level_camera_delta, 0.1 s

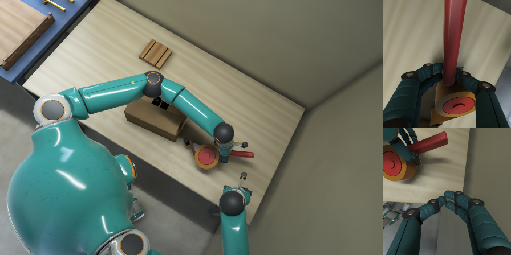R 283 1008 82, 35 91 22, 90 -27 -34, 0, tips 0 -10 143, 12 3 146, -12 3 146. L 270 1118 253, 28 96 -6, -18 -1 -98, 17, tips 0 19 146, 12 -15 146, -12 -15 147. Base. Camera 1991, 10 95 30, 99 -11 0

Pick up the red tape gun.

R500500500500500500500t500521489i500483491m500483491 L477470504500500501485t500486494i500508498m500509496 B500500500
